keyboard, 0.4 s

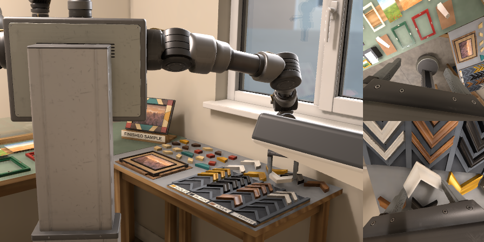R 398 574 1542, 1 100 0, -86 0 51, 87. L -549 122 1697, 0 100 0, 100 0 8, 110. Base. Camera 619, 0 23 97, 100 -2 0

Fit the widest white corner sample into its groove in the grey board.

R> a40 r1 s67 q42 x10
